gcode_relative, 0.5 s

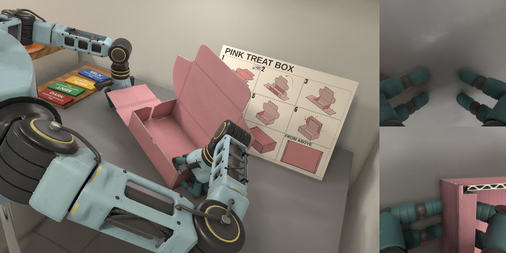R 451 -104 1, -21 42 -88, -2 90 43, 3, tips 19 -6 104, 19 13 110, -19 13 110, -19 -6 103. L 470 313 -1, 0 0 -100, -2 100 0, 38, tips 19 28 112, 19 -27 111, -19 -27 112, -19 27 112. Base. Camera -2 -638 633, 54 65 -54, 81 -58 11

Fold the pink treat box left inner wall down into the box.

T1 G91 G1 X0.6 Y-4.8 Z1.4 A-15.7 B-0.3 C0.0 S7.7
T1 M100 (thumb) 0.0 -8.1 4.1
T1 M100 (index) 0.0 14.5 7.9
T1 M100 (middle) 0.0 16.1 10.1
T1 M100 (ring) 0.0 -13.6 10.0
T2 G91 G1 X0.6 Y1.5 Z-0.7 A0.0 B0.0 C0.0 S38.1
